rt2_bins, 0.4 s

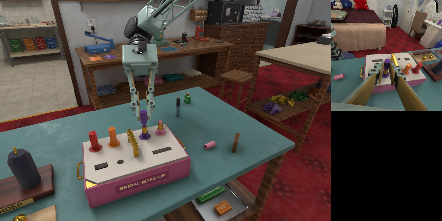R 731 551 161, -75 29 -59, 37 93 0, 20. Camera 228 739 478, 76 -41 -50, -47 -88 0

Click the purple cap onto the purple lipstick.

0 128 128 120 128 130 128 239
